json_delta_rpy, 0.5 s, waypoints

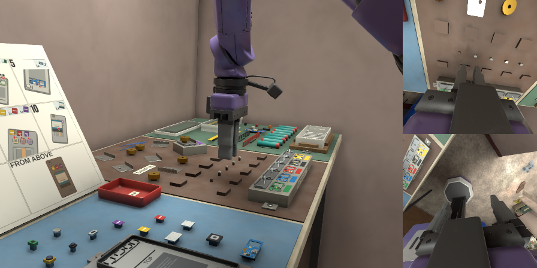R 338 -257 308, 0 0 -100, 0 -100 0, 94. L 515 159 60, -1 0 -100, 56 -83 0, 19. Base. Camera -70 591 252, 83 -52 -21, -52 -85 3

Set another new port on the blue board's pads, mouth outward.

{"right": {"position": {"x": -0.1, "y": 0.0, "z": -0.1}, "rotation": {"roll": 0.0, "pitch": 0.1, "yaw": 0.0}}, "left": {"position": {"x": 23.7, "y": 2.0, "z": -30.8}, "rotation": {"roll": 0.0, "pitch": -0.2, "yaw": -0.2}}}
